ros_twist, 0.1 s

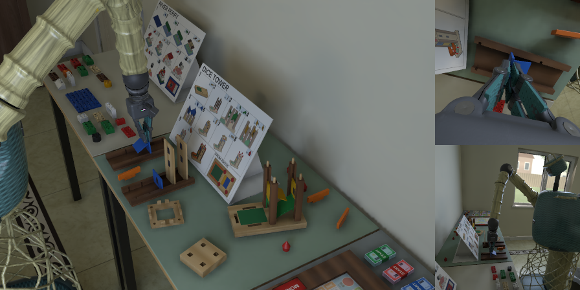R 578 125 77, 4 0 -100, -100 -9 -4, 4. Base. Camera 217 -1400 1140, 31 75 -58, 92 -39 -2

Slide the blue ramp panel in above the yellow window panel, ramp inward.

twist: {linear: {x: -0.002, y: -0.003, z: 0.243}, angular: {x: 0.00, y: 0.00, z: 0.00}}
gripper: {position: 0.000}
cmd_vel: {linear: {x: 0.000, y: 0.000}, angular: {z: 0.00}}
